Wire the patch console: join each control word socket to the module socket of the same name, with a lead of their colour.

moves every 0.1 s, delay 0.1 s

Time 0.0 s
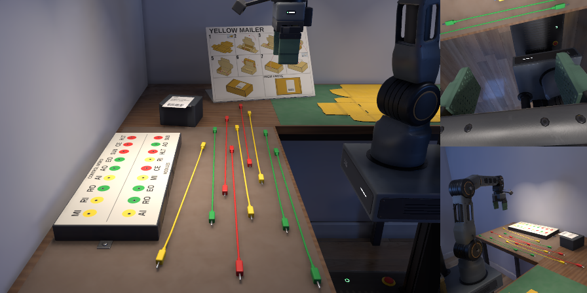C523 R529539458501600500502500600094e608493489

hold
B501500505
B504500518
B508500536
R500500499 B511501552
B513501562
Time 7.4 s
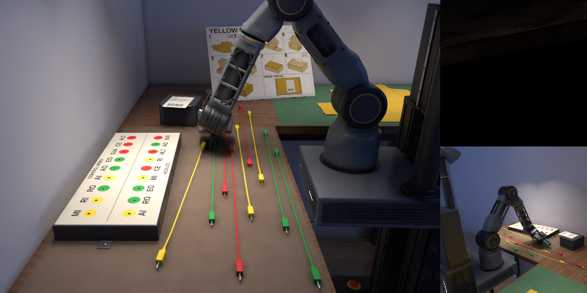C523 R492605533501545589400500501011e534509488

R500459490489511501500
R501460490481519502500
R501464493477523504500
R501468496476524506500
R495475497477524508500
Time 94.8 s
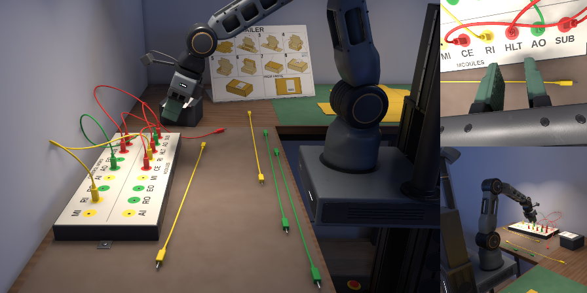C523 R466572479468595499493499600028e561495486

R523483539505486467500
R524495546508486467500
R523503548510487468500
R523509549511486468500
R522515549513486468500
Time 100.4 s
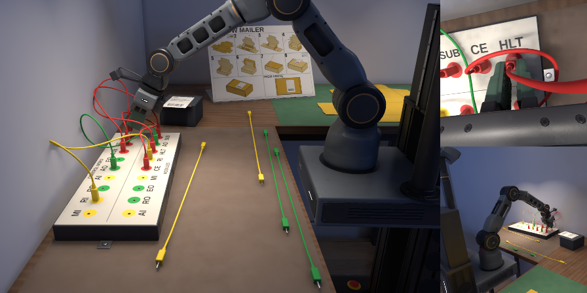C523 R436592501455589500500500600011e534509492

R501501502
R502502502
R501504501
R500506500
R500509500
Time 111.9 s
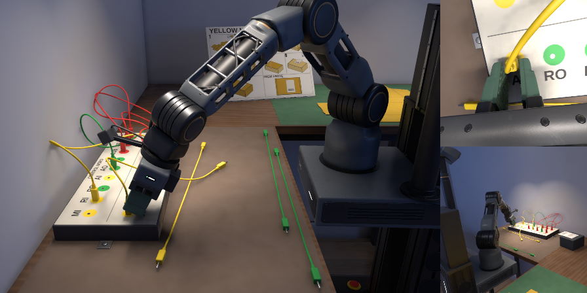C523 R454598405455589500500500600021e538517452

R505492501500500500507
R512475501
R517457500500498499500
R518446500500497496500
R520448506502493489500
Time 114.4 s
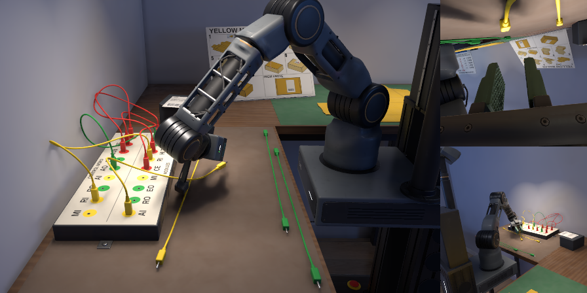C523 R492594465536545581409500541028e532518457

R503506507500505500500
R507514513500510500500
R507519513500513500500
R507520509500513500500
R504518505500508500500
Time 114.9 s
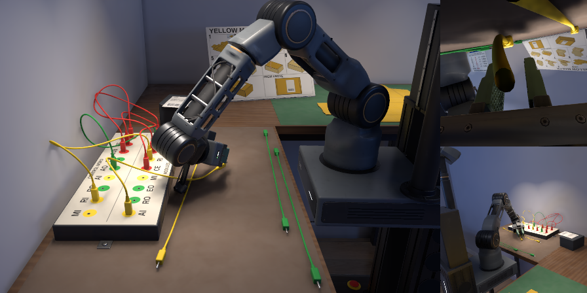C523 R495601470550545574417500556028e528522460

R502515503500504500500
R501508501
R500503501
hold
R500501500500499500472
hold
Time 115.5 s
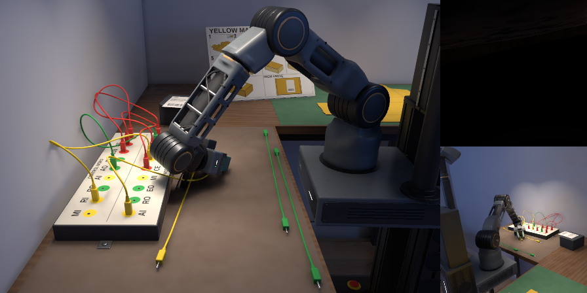C523 R496605471553545572419500559028e526524460

hold
hold
hold
hold
hold
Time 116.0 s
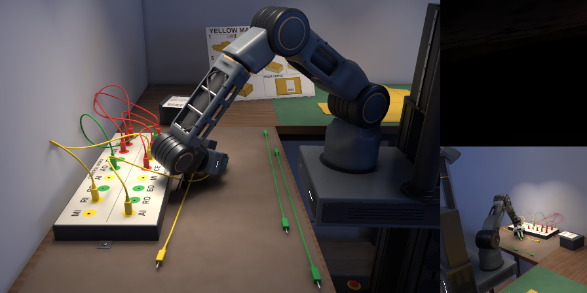C523 R496605470553545572419500559011e526524460

hold
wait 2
R499484501499500501500
R499465501498501502500
R500451499493505506500
R498444496488510510500
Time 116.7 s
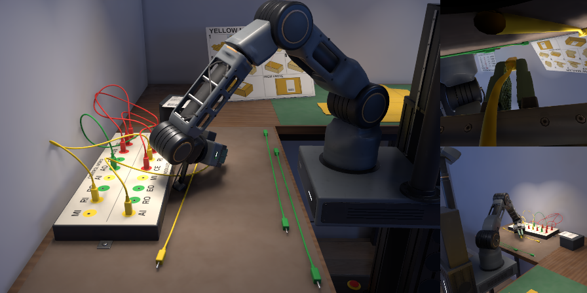C523 R496595470552549570420500560011e532515464

R495443493483514515500
R490446488480517519500
R477454481480518522500
R464465474482517523500
R452476470483517524500
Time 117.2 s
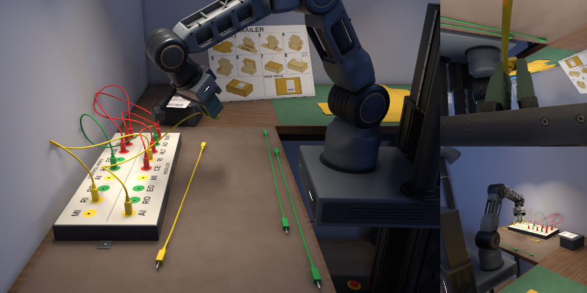C523 R490568465546581537438499579011e544504473

R445485471485517525500
R440489472487517527500
R439492473488517528500
R439499475490518529500
R440509476492518530500
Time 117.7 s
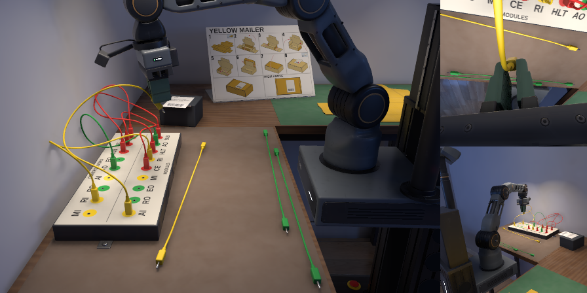C523 R457558448501600501471500596011e537509472

R449527480494517530500
R463544487496515527500
R480557493498511520500
R492561497500506511500
R497553499500502505500
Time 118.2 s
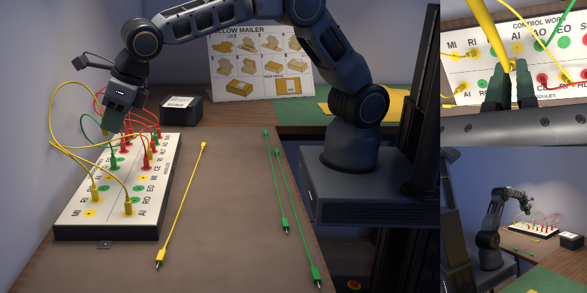C523 R436575441458591499498500600011e535511470

R498539499
R499521500
hold
hold
hold
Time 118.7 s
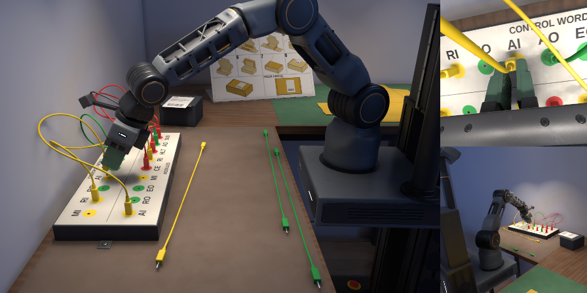C523 R435593441454589500500500600011e532514468

R502501501
R503502502
R502504502
R500506501
R500509500
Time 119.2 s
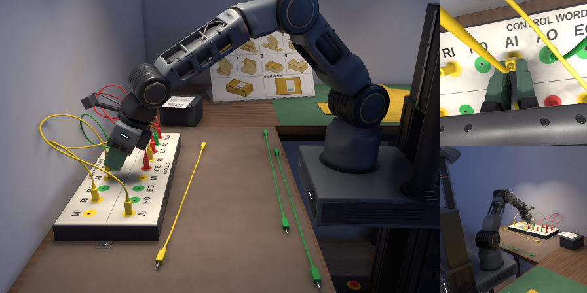C523 R436594441455589500500500600011e532514468

R500511500
R500514500
R500516500
R500515500
R500510500
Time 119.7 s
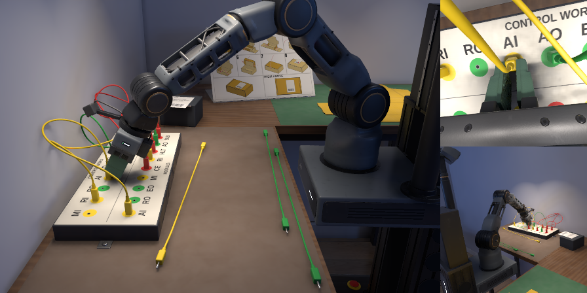C523 R436598441453588500499500600011e531515467

R500505500
R500499500
R500498500
hold
hold
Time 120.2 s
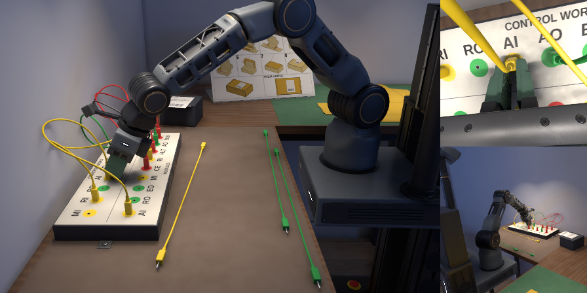C523 R436598441455589500500500600011e531516467

R501498501500500500510
hold
hold
hold
R500500500
hold
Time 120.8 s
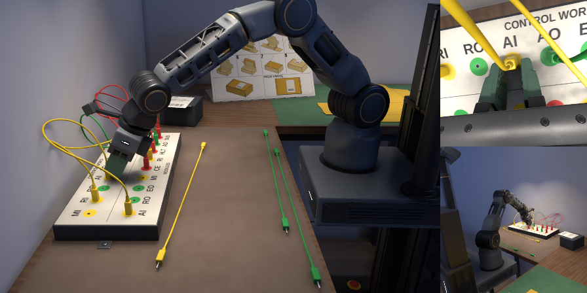C523 R436597441455589500500500600021e531515468

R504491500500500500507
R512474500
R517457500500501499500
R518446501500503497500
R523448499500508491500
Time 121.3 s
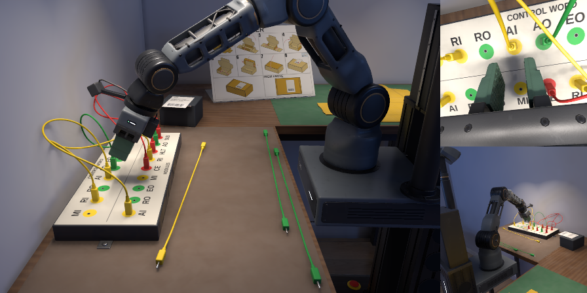C523 R441583441456590500501500600028e537510469

R533457495498516482500
R541473490496522477500
R547487487495524475500
R550497485492524475500
R550503483490524475500
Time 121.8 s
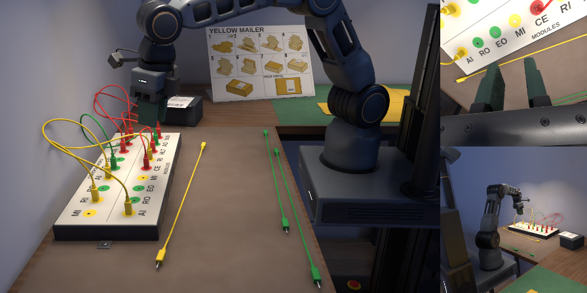C523 R462567436491600503535501594028e543505469

R549507482488524476500
R548509481485524478500
R548510482483524480500
R547512481481524481500
R545514481480524482500
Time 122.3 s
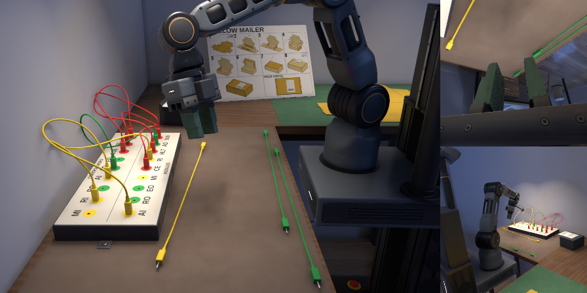C523 R492572425528590466576501565028e552500474

R543516481479524484500
R541517481477524486500
R540518482476524489500
R538521483476523491500
R538523484478520494500
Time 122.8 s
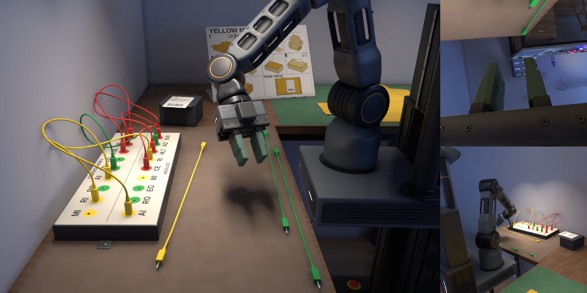C523 R514581414521559422597500526028e563495478

R533528487484515496500
R525531491492508498500
R517526495497504499500
R507512499
hold
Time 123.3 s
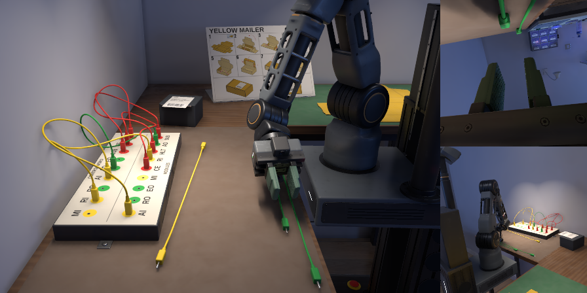C523 R526593410509545411599500510028e559497474

R500500500
hold
R500504497500500500495
R499512492
R499518490500501500500
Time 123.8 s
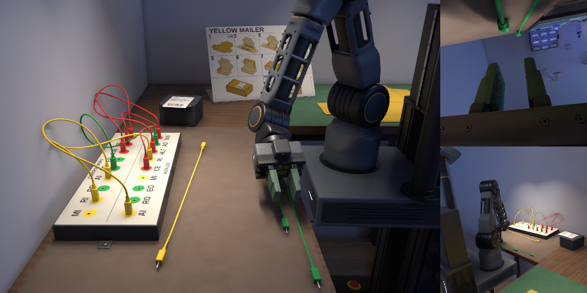C523 R526596408509545411599500510028e556498472

R499520492500502500500
R499519495
R500516497
R500511499
R500504500
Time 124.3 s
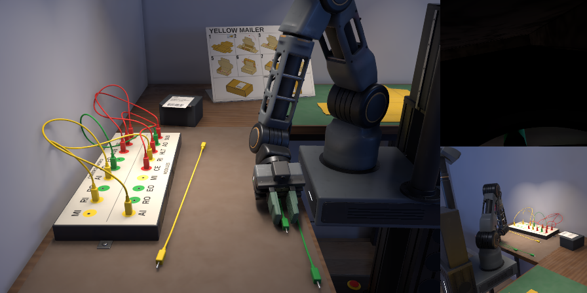C523 R526605405508545411600500509023e549503466

R500502501501500500478
hold
hold
hold
hold
hold
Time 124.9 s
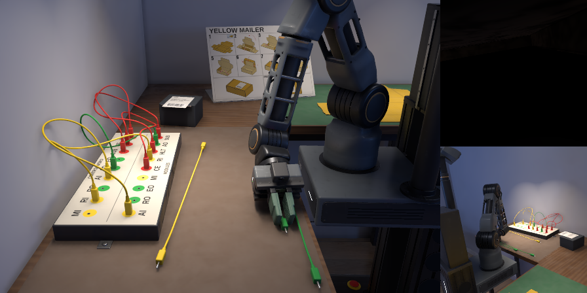C523 R525605405507545411600501508012e549503466

hold
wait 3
R502485505
R501467510502498499500
R495456513505494501500
R487455513510490502500
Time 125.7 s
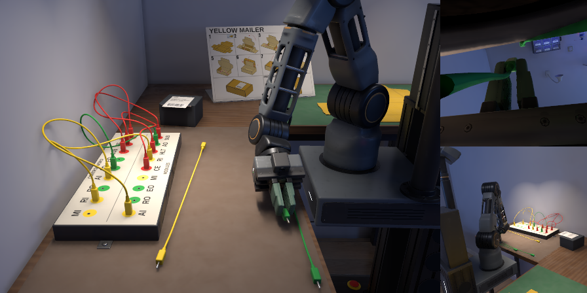C523 R525596408510547412599500511011e559497474

R477461511516485503500
R468470508519482505500
R457477506521480507500
R451479507522478510500
R451476509522477512500
